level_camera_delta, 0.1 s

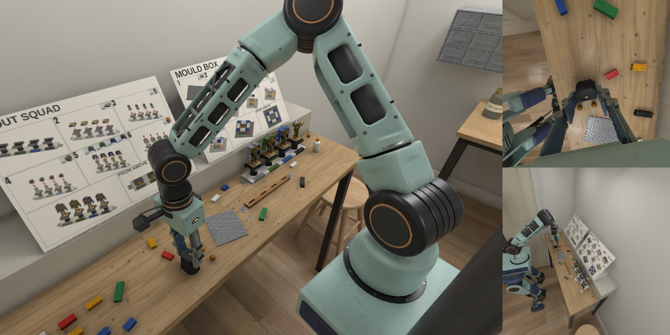R -148 581 404, 0 100 0, -80 0 60, 45. Base. Camera 635, 1 61 79, 100 -1 0

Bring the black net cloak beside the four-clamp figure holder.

R500498500500500500490 B500500500
